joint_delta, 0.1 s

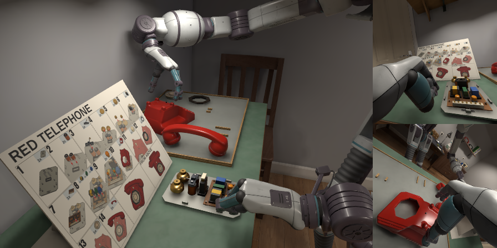R joints 64 57 -45 75 108 -97 -114, 664 -443 146, 16 14 -98, -53 85 4, 119, tips 22 -13 152, 29 130 153, 6 129 154. L joints 22 36 -27 106 46 -15 15, 676 107 55, 40 -60 -70, -81 12 -57, 0, tips 29 -54 100, 26 -59 153, 8 -54 93. Torso joints 523. Base. Camera 924 523 503, -31 -84 -44, -94 34 1

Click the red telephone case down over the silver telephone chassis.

R498499500498499502497499t499504501i500496501m500496500 Lt500498500i499499500m500500500 B500500500
